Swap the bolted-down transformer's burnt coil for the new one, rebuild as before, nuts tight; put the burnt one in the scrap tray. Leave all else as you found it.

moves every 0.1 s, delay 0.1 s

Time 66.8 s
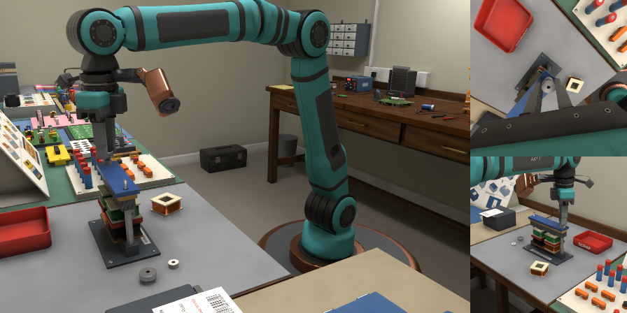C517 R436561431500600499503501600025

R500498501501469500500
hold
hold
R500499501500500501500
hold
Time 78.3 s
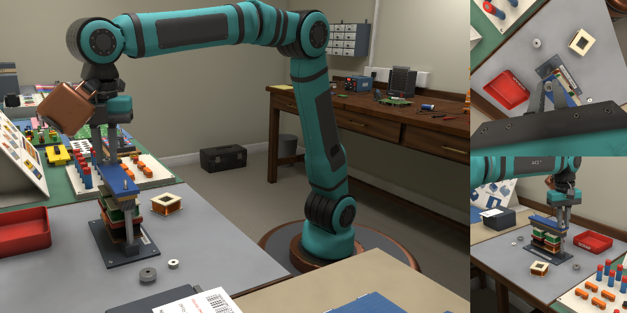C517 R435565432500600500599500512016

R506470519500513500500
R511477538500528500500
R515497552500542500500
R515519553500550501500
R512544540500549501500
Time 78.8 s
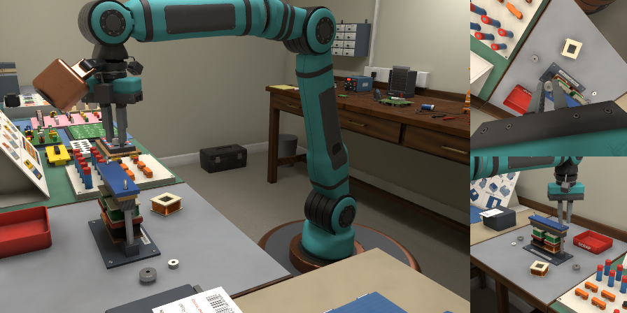C517 R439558444500600500598500478016

R507560525501544500500
R504568511501539500500
R502570505501536500500
R502563502500532501500
R502553501500527501500
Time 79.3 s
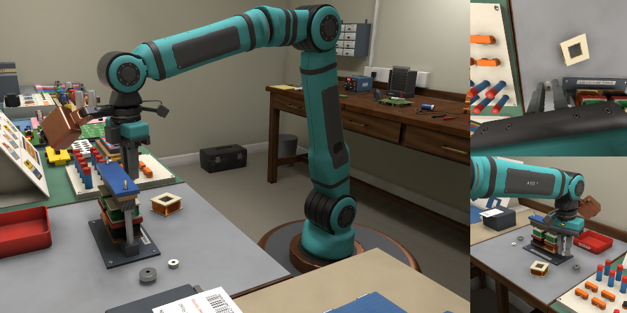C517 R441584452501600501566500425016

R501539500500518501500
R501526500500509500500
R501513500
hold
R501500500
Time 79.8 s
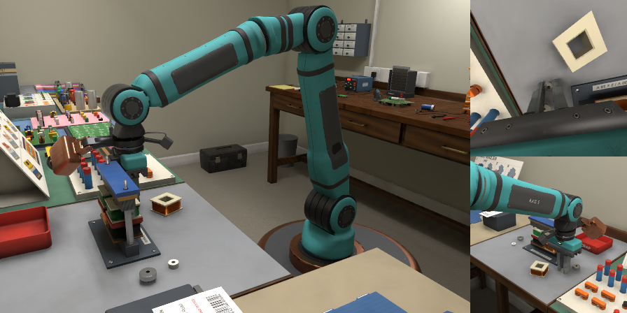C517 R441598452501600500549500413016

hold
hold
R501499500500500500513
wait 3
R501494501
R501486501
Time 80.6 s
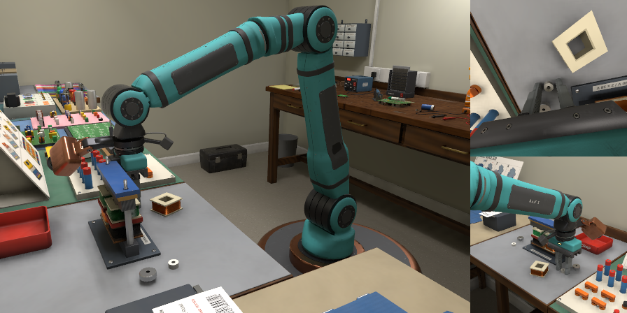C517 R441598452501600501549500413029

R501471500500500500504
R501454500
R501441498500500500505
R501433495
R502436489500503500504
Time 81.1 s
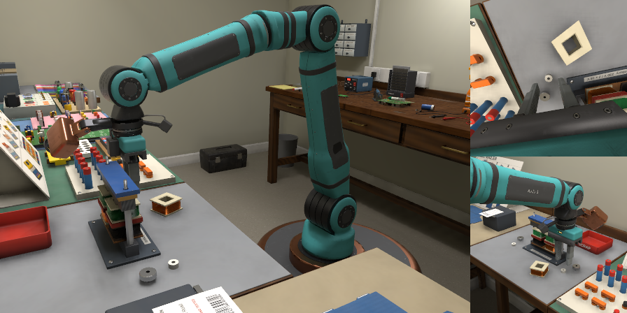C517 R441586452501600500549500413038

R503444480500509500500
R504456473500523500504
R505469466500540500500
R505480461500553500503
R505489455500558500500
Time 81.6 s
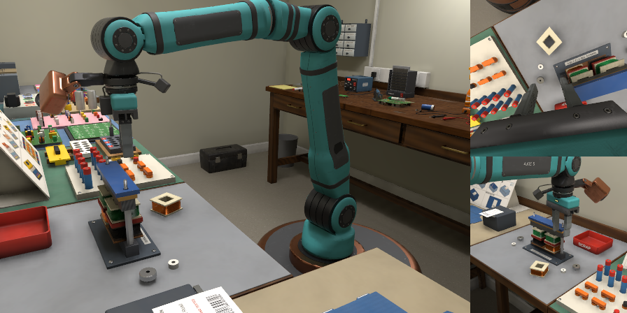C517 R442563444500600500528500404046

R506495448500559500503
R507500443500559500500
R507504447500561500504
R506507458500562500500
R504511474500552500500
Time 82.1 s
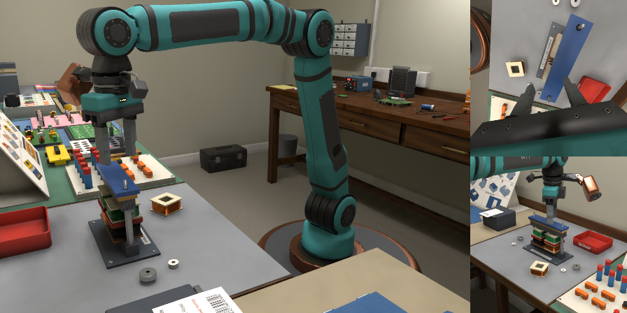C517 R444561424500600500452500412056

R502514488500532500500
R501514497
hold
R500503501499500500480
hold
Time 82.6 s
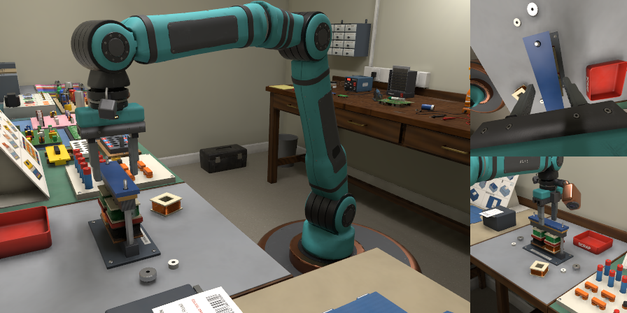C517 R445567415500600500413500451056

hold
R501499500500500500500
hold
R501499500500500500495
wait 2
R501482501
R504468501
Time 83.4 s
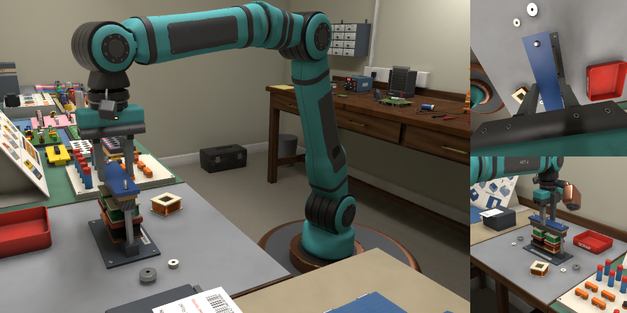C517 R445567415500600500413500451040

R520462502
R539470503
R557483504
R562496505
R559516504
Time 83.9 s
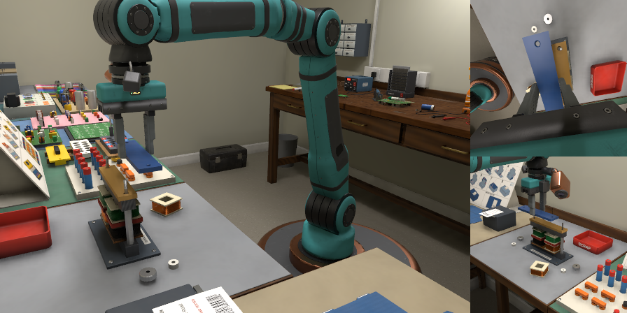C517 R457556416500600500413500451040

R550533504
R536549503
R523558502
R511563502
R505564501
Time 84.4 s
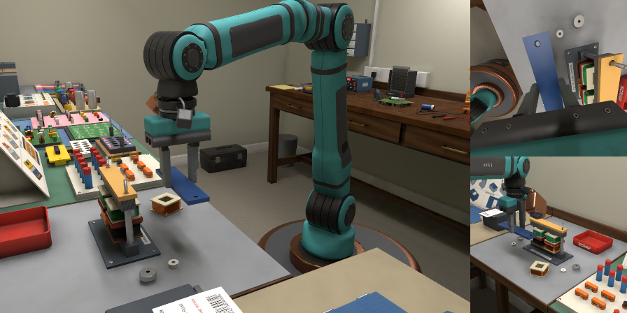C517 R474571417500600500413500451040

R502558501
R501549501
R500535501
R500524501
R500513501
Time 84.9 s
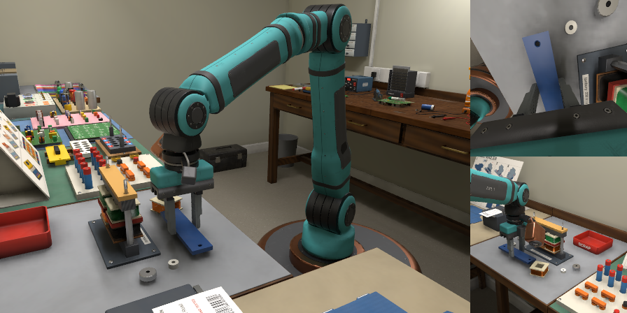C517 R475595417500600500413500451040

hold
hold
hold
R501499501500500500512
hold
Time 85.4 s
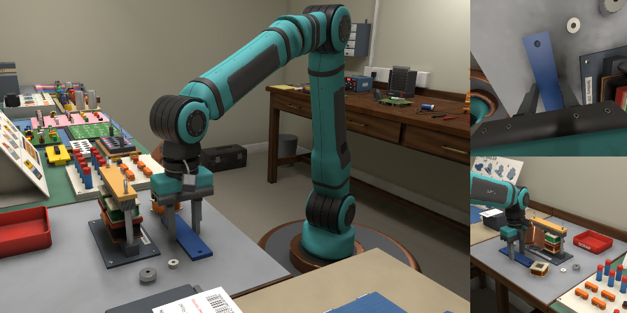C517 R475598417500600500413500451040

hold
hold
R500495501
R500487501
R500472501
R500455501
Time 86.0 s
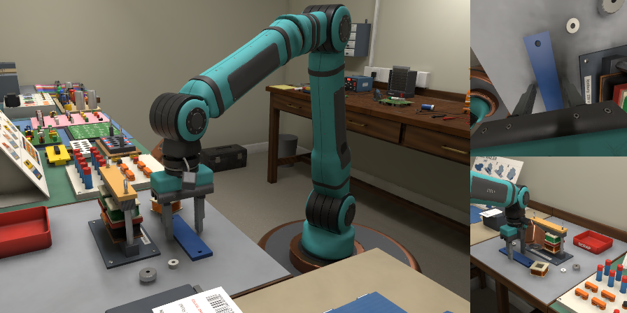C517 R475596417500600500413500451052

R498441500
R495434500
R485435499500500500497
R472441499
R456455498
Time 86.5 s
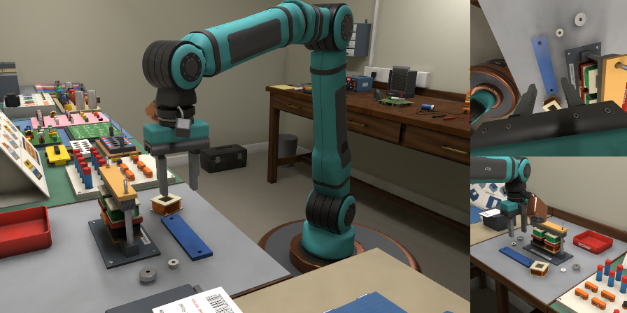C517 R472572417500600500413500451049

R443473497
R438491497
R440505497
R454513498
R474517499
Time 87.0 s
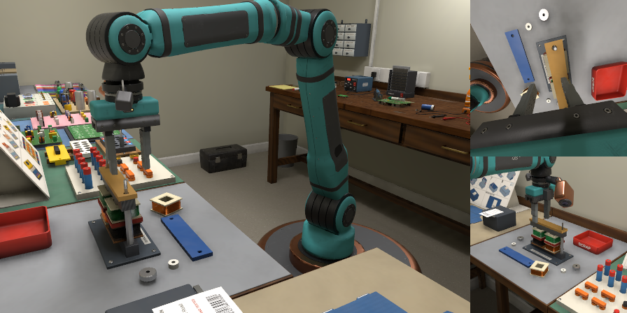C517 R449564415501600500413501451049

R490515501
hold
hold
hold
R501499500500500500479
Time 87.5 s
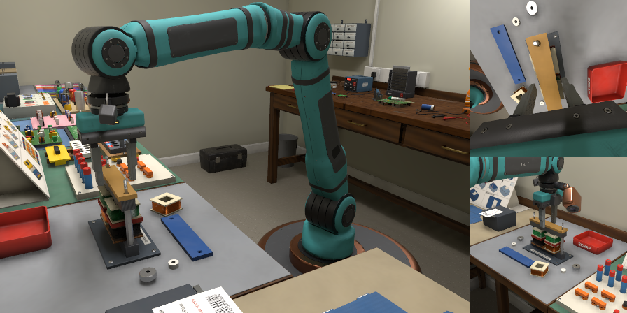C517 R445569416500600500413500451049

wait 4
R501499500500500500496
hold
hold
hold
R501490501
R501481501
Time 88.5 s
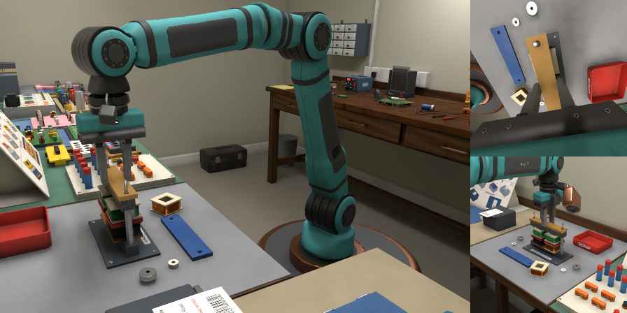C517 R445569415501600500413500451031

R501471501
R499467498
R492470482
R484477464
R477488447
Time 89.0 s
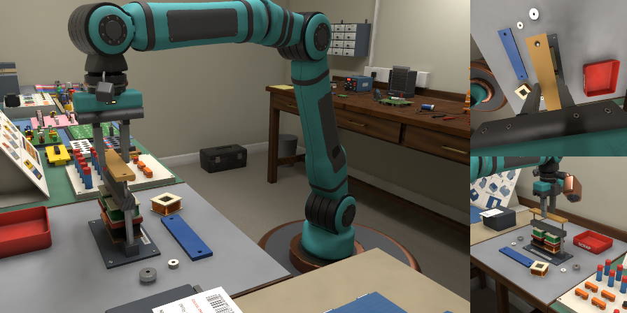C517 R444560415500600500413500451031

R474498441
R475513443
R477529449
R483547461
R489558475
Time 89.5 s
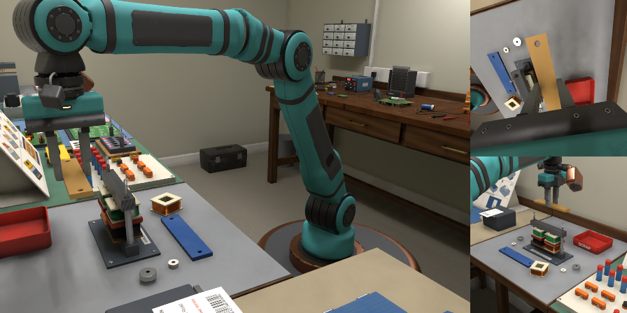C517 R434560391501600500413501451031

R495565488
R499566496
R500561499
R500552501
R501538501
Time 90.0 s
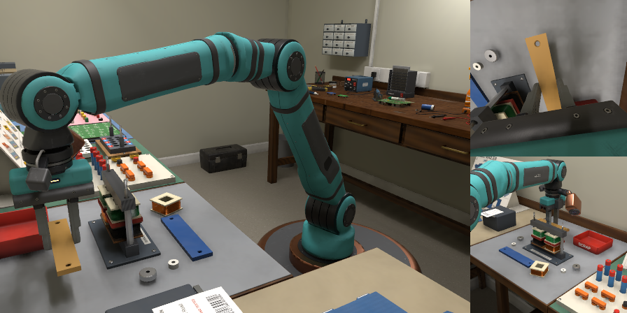C517 R430584385501600500413501451031

R501526501
R501513501
hold
hold
hold
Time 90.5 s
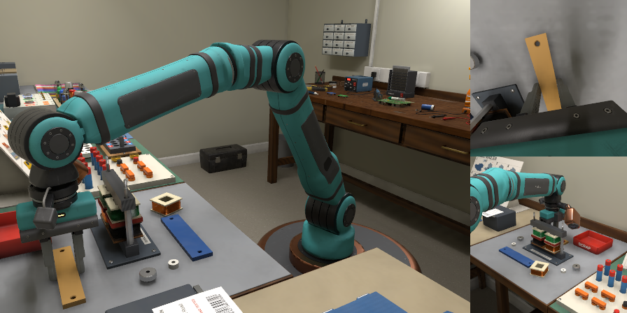C517 R431598385501600500413500451031

R500499500500500500513
hold
hold
hold
R501494501
R501487501
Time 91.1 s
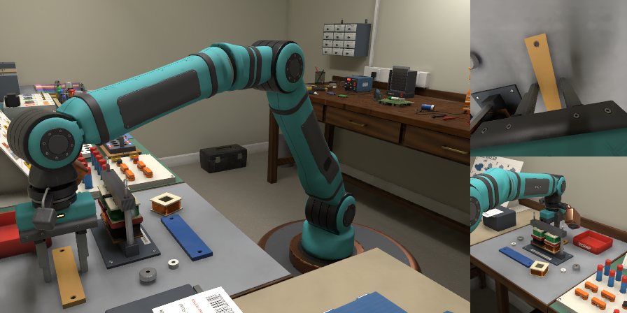C517 R430598384501600500413500451044

R501472501
R501454501
R502440504500500500497
R505433510
R510437521
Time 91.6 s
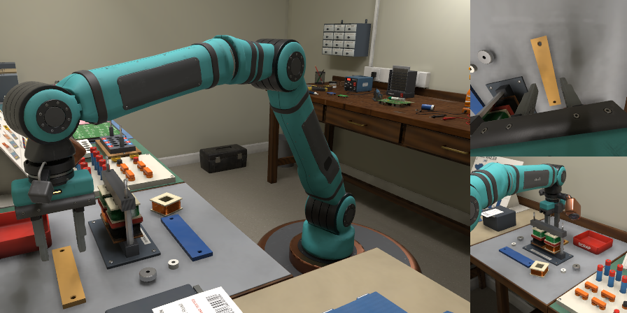C517 R430586385501600500413500451041

R516446535
R521461547
R525477557
R527493559
R526505556
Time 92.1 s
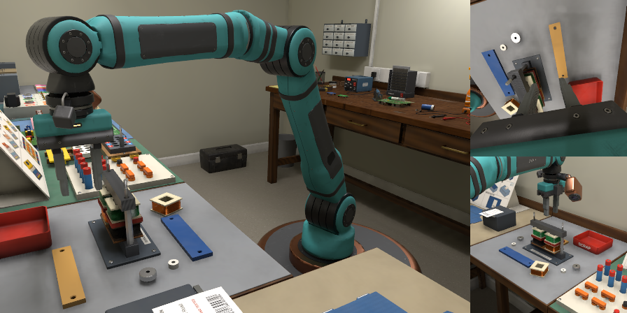C517 R436566397500600500413500451041

R520515544
R512524526
R505524510
hold
R501505500
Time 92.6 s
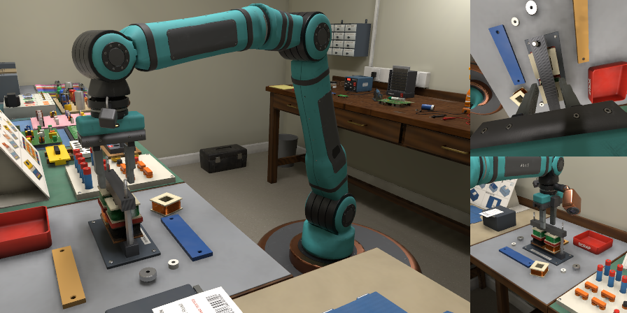C517 R445570415501600499413500451041

hold
R501499501500500501476
hold
hold
hold
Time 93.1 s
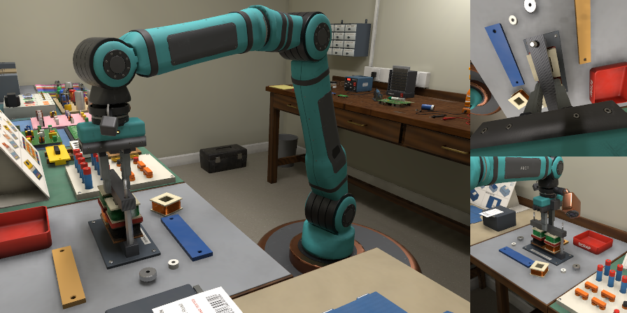C517 R445573415500600500413500451024

hold
R501499501500500500493
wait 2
R501485501
R501471501
R501456500
R504449501
R519457506
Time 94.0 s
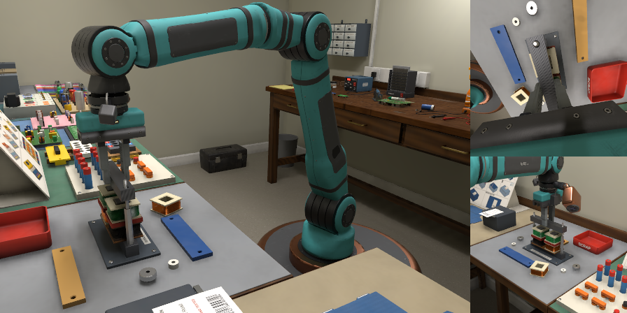C517 R445567415500600500413500451024

R537468513
R555479520
R561489522
R563499521
R562506520
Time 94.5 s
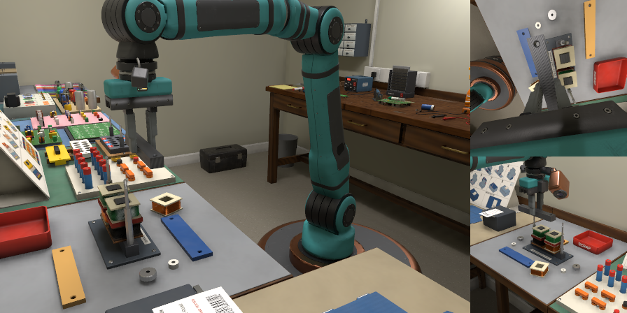C517 R459555420500600500413500451024

R558518520
R550531518
R537546514
R525555509
R513561505
